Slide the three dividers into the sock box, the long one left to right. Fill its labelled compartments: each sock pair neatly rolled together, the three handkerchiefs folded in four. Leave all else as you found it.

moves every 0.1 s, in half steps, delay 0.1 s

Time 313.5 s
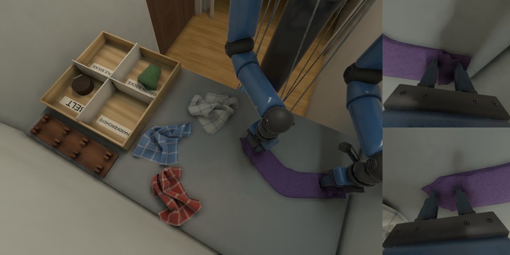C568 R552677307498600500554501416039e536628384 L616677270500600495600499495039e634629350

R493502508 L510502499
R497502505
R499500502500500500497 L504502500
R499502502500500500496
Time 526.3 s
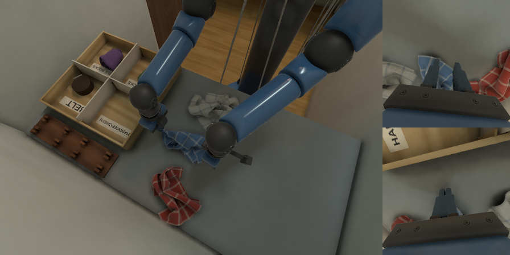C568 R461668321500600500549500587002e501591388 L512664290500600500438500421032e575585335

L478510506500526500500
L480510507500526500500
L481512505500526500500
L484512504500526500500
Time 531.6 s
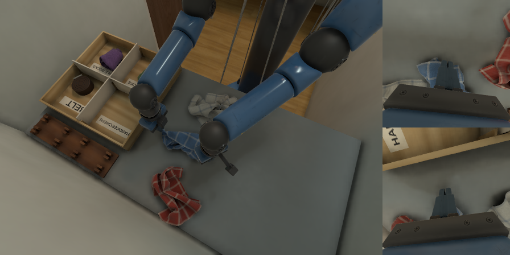C568 R461668321500600500549500587002e501591388 L509667291500600500411500453002e572584334

hold
R504476500 L503478499500494500500
R508452498499500502500 L508456498499490502500
R511444497 L513448498499488502500
R513446498497500501500 L515450497499486502500
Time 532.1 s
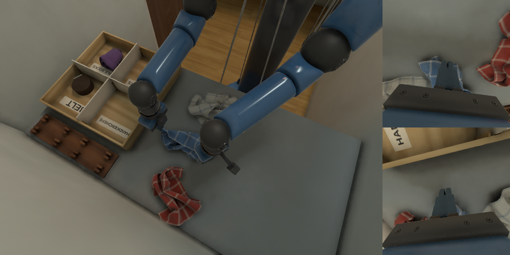C568 R462662321499600499549501587002e502592390 L510661291499600499414499449002e576586336

R512448495497500501500 L516450496497486501500
R514450496499500502500 L516450496497486501500
R515450495499500502500 L519450495499486502500
R515450495497500501500 L519452495499486502500
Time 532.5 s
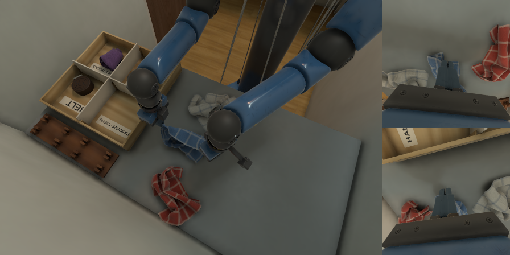C568 R465650320498600497549503587002e504593392 L513650290498600497420496440002e580588338

R517448494 L521452496497486501500
R519448495497500501500 L522452494497488501500
R518448492496500502500 L523450492496488502500
R518448492494500503500 L524448491495488504500
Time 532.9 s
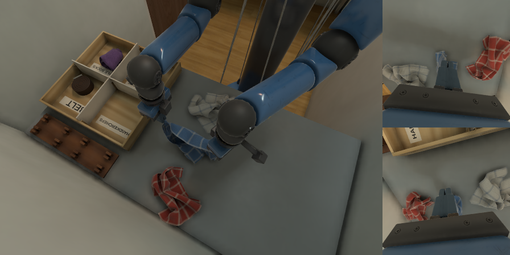C568 R469639318497600495549506587002e505593392 L518639289496600495426494433002e584590340

R522446490493500505500 L527446490493490505500
R524446491493500505500 L528444491493490505500
R527446490494500503500 L531446490494488506500
R529446489494500503500 L535446488494488506500
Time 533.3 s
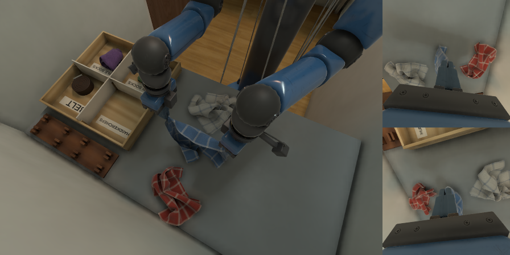C568 R474627316493599489549513586002e507593393 L524627287493599489433487427002e588591342

R530450488493500505500 L537450489493490505500
R532456489491500504500 L538456487493490505500
R532462489491500504500 L537462489493490505500
R534470490494500503500 L538470490493490505500
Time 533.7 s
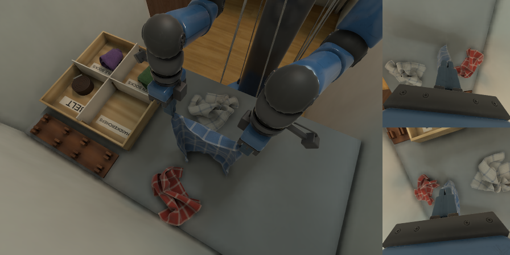C568 R481616314490598483549520585002e509593392 L532616284489598483440480423002e592592343

R536476491494500503500 L541478489494490503500
R540480491494500503500 L544482488495492504500
R544484491494500503500 L547484490495494504500
R548486493494500503500 L551486492495496504500
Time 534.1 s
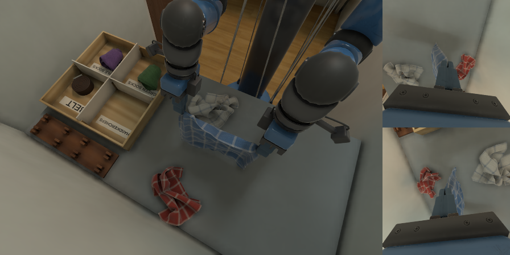C568 R489611312487597478548525584002e511593393 L541611282487597478445475420002e597594346

R550488494494500503500 L551488492495494504500
R547490495494500503500 L548488493495494504500
R540492498495500501500 L543492497493494505500
R533494503496500502500 L537496500494494503500
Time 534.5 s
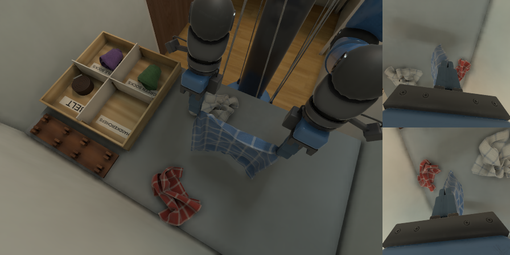C568 R499609310485595473547531583002e513594395 L552608280485595474450470419002e603595351

R529498505496500502500 L530498504496496502500
R527500506 L525498505
R523500509497498501500 L524500507497500501500
R521502508 L524502507497500501500
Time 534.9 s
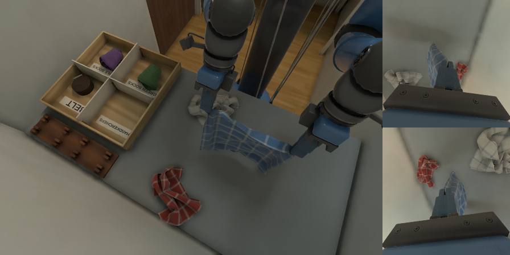C568 R506608311483594471547533582002e515594397 L559608281483594471452467419002e606595355

R521504508497500501500 L523502509496498502500
R520504509 L520504509
R519504511497500501500 L519506511
R516508512496500502500 L518508513499500502500
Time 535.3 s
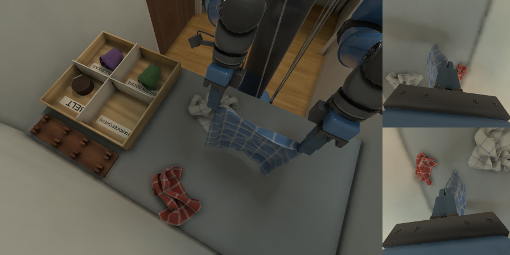C568 R510609313483594469546535581002e515595400 L564609283482593469453465419002e609595360

R513510514 L515510513496500502500
R511510513497500501500 L512510511
R507506508 L507506508499498502500
hold
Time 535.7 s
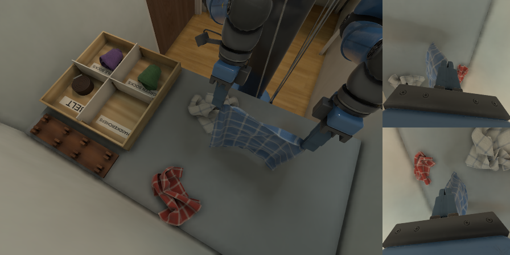C568 R513611316482593467546537580002e515595405 L567611285481593468454463420002e612595366

R500500500
hold
hold
hold
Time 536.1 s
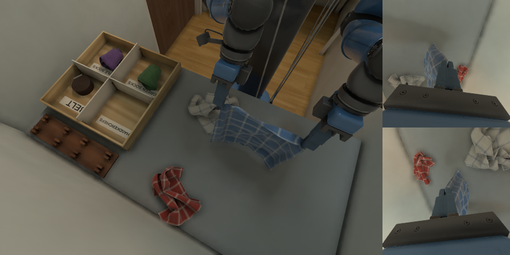C568 R513611316482593467546537580002e515595405 L567611286481593468454463419002e612595366

hold
hold
hold
hold
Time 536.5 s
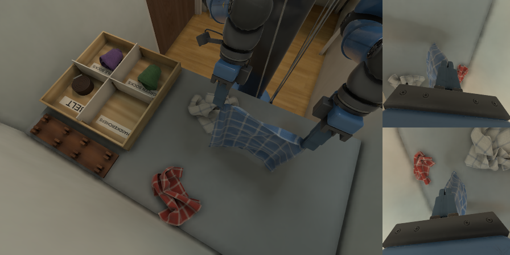C568 R513611316482593467546537580002e515595405 L567611286481593468454462419002e612595366

hold
hold
hold
hold
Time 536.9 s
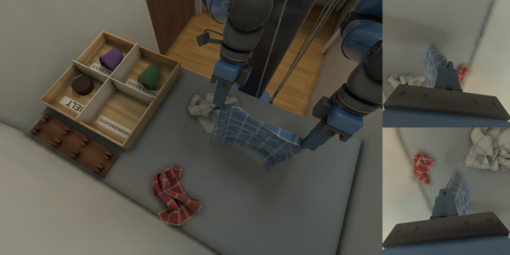C568 R513611316482593467546537580002e515595405 L567611286481593468454463419002e612595366

hold
hold
hold
hold
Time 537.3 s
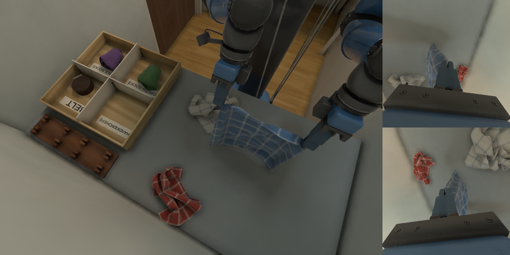C568 R513611316482593467546537580002e515595405 L567611286481593468454463419002e612595366

hold
R505500487503500499500 L505500487501500498500
R511502476 L512502475504500498500
R513502470504500498500 L514502471504500498500
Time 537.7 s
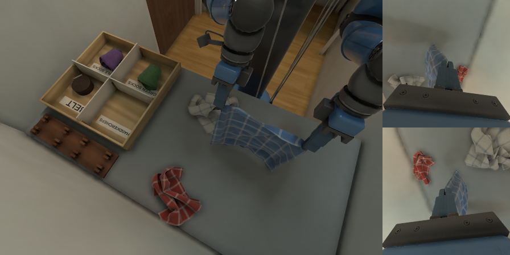C568 R514611314482593468546536581002e516595402 L568611283482593469454464419002e611595363

R512504472504500498500 L514502471504500498500
R512504475504500498500 L513504473504500498500
R513504477504500498500 L513504477504500498500
R511504481504500498500 L511504481502500497500
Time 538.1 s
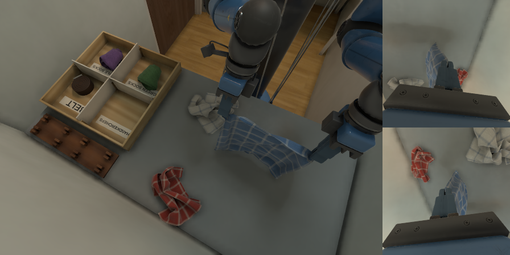C568 R517612308484595472547533582002e517594395 L571612277484595472453467418002e608595358

R510504483504500498500 L511504481502500497500
R511504485504498498500 L512504484504500498500
R511504485504498498500 L511504485504500498500
R512506486504500498500 L511506488504500498500
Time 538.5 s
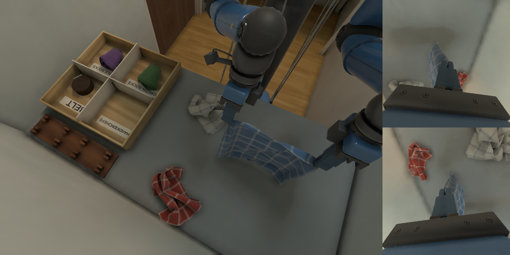C568 R519614304486596475547529583002e517593390 L573613273486596474452470417002e607595354

R511506488 L511506488504500498500
R510508490503500499500 L511508488
R510508490503500499500 L510508490503500499500
R509510492504500498500 L509510492504500498500
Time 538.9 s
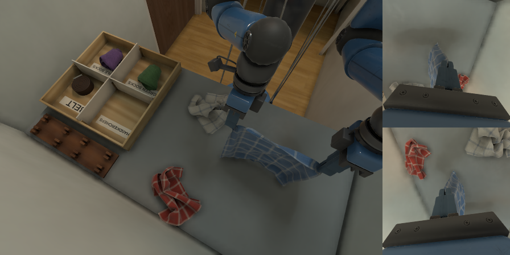C568 R522615302486596477547527584002e518592387 L576615271487596477452473417002e606595352

R508510493 L508510493
R506510494503500499500 L507510495501500498500
R504510498503500499500 L504510498503498499500
R503510502501500498500 L503510502
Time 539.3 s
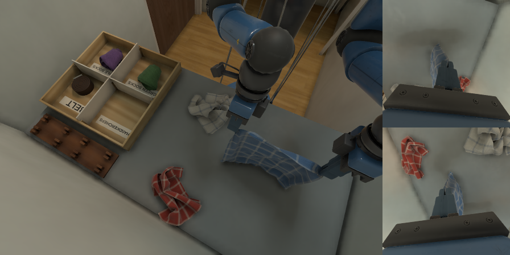C568 R523618300487597479548524585002e519591386 L577618270488597479452475416002e606595351

R503510506 L503510506501500498500
R506510510 L506510510
R508512514 L508510514500500500500
R511512518 L511512518
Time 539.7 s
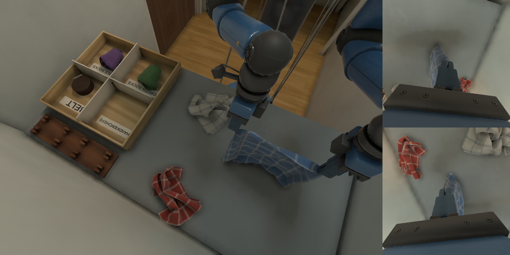C568 R524620302488597479548524584002e519592388 L578620272489597479452476416002e607595354

R511512520 L510512519
R510514519 L511514520
R510514519 L511514520
R511516520 L511516520
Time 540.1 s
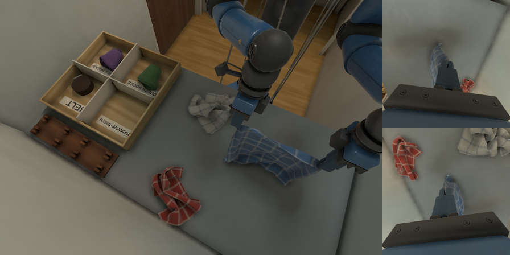C568 R527623307488597479548524584002e518593393 L581623276488597479452476416002e609595360

R511516520 L511516518
R511518520503500499500 L511518520
R513520521 L512520523501500498500
R515520522 L514522524
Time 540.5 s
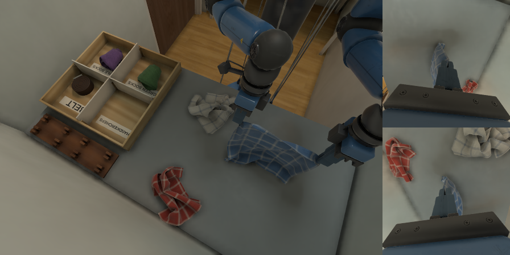C568 R529628311488597480548523585002e518594397 L583627280489597479452476416002e610595366

R514520524 L514522524
R512522523501500498500 L514520524502500501500
R512522523 L512520523503500499500
R512520523 L513520521
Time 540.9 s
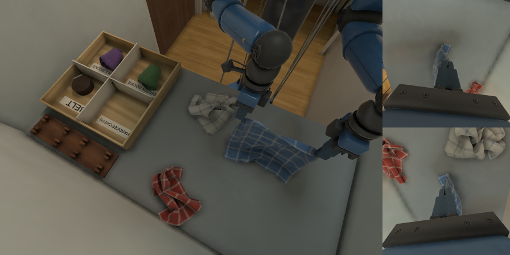C568 R532632316489597480548523585002e517595402 L586632286489597480451478416002e612594372

R513520521503500499500 L513520521
R513520521 L513520521503500499500
R513520521501500498500 L512520523
R512520523502500497500 L510520522501500498500
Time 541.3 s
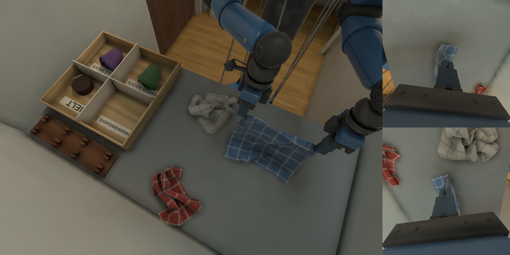C568 R535637321489598482548521585002e516595406 L589637290490598482451479415002e613593378

R512520523504500498500 L511520520501500498500
R511520520 L513520521503500499500
R511520520 L513520521503500499500
R513520521503500499500 L511520520
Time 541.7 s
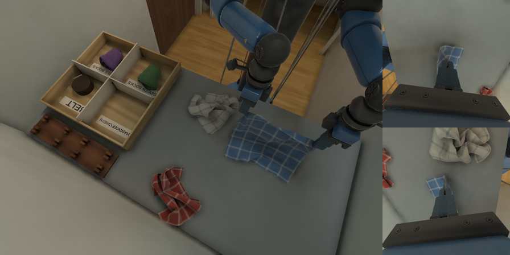C568 R538641326490598483548519585002e515595410 L592641295490598483451481415002e613592383

R513520521 L511520520501500498500
R511520520501500498500 L513520521504500498500
R510520519502500497500 L511518520
R506512513 L506512513
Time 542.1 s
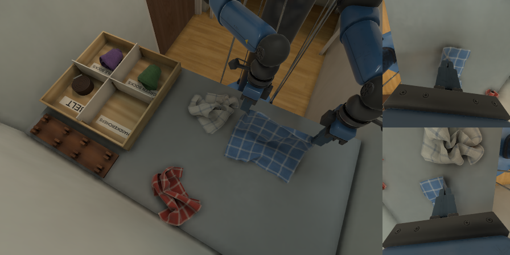C568 R540646330491598485548517586002e514595412 L594646300491599485451483415002e614591387

hold
hold
hold
hold
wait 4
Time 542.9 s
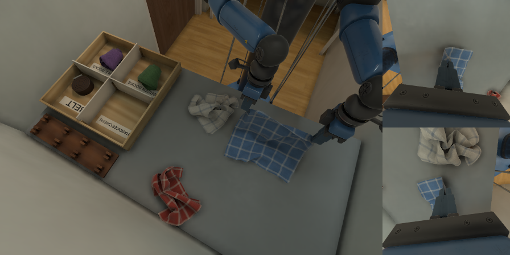C568 R540646331492599485548517586002e514595413 L595646300492599485451483415002e614590388

R494500490502500501500 L497500494501498498500
R489502480504498500500 L493502484504498498500
R489504475505498499500 L490504481505498499500
R489504475504498498500 L490508481505498499500
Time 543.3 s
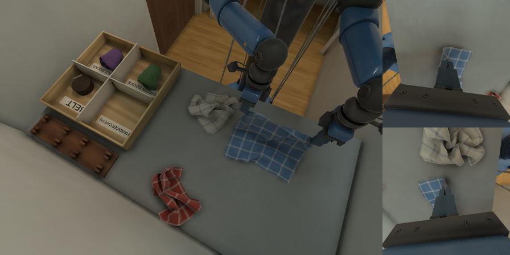C568 R539647327492599488548515587002e515595409 L593647298493599487452485414002e613592383

R488506477504498498500 L492508482504498498500
R487508479503498499500 L491508483
R490508478503498499500 L491510483503498499500
R490508478504498498500 L491512483504498498500
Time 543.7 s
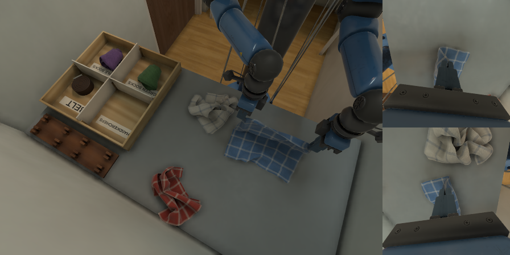C568 R536649322494599490547512588002e517595404 L591649293494599490453488413002e613593377

R488512477504498498500 L490514481504498498500
R487514474503498499500 L491516479503498499500
R489518475503498499500 L491520479503498499500
R488522477503498499500 L490522478504498498500
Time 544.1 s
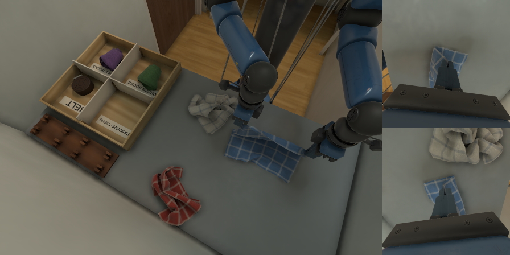C568 R534652317495600493545509589002e517594399 L589653289496600492454491412002e612594371

R488526477503498499500 L490524481504498498500
R490526478503498499500 L490526481503498499500
R490526481504498498500 L491526483503498499500
R490524481 L491524483503498499500
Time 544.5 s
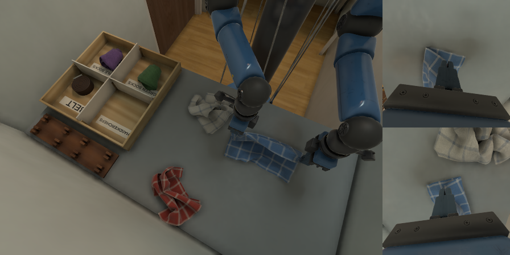C568 R531658312496600495544506590002e518593393 L587659285497600495455494411002e610595365

R490524481501498498500 L493522484501498498500
R491522483 L494522487501498498500
R493522484 L495522488
R495522485501498498500 L495520488502498501500
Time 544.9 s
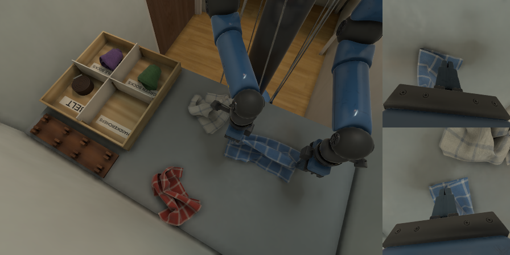C568 R529663308497600496543505590002e518592388 L586664281498600496456495410002e609595360

R494522487503498499500 L494520490503498499500
R494522487 L494522490
R494522487 L496522491
R495522488501500498500 L496520491
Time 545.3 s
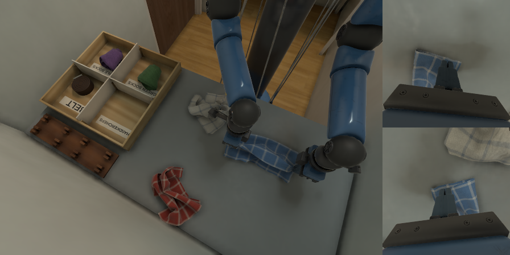C568 R528669305498600497542503591002e518591383 L585669279499600497457497410002e608595356

R496522491 L496520491503498499500
R495520493503498499500 L497518494
R497512494 L499510497
R499504497500500500500
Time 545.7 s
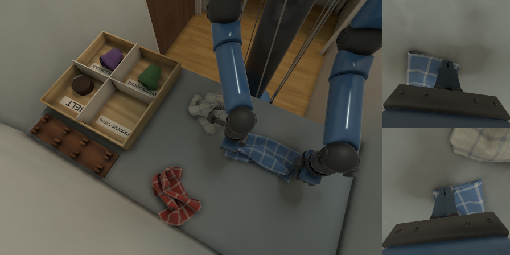C568 R527673303499600499542501591002e518589379 L584673278499600498458498409002e607595353

hold
hold
R497508505501498498500 L499510502501504498500
R493516508501496498500 L497520501504506498500
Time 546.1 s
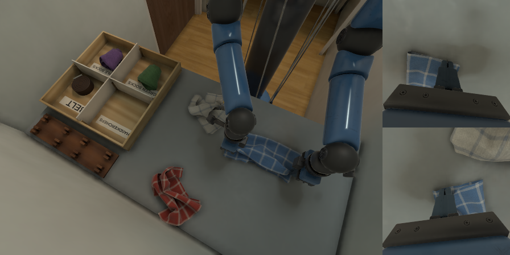C568 R527674304499600499541501591002e518589379 L584674278500600499456499410002e607595353

R495518504 L498518499
R499514502 L501514498
R500508500 L500508500
R500504500500500500511 L502504501500500500511
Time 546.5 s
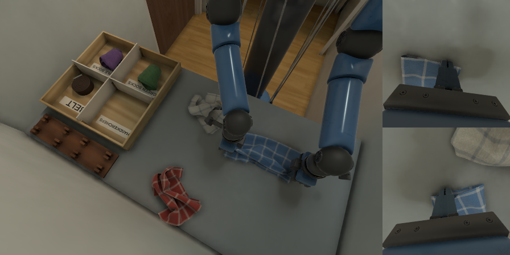C568 R526677304499600499540501592002e518589379 L584677278500600500455500411002e606595351

L502504501
hold
hold
hold
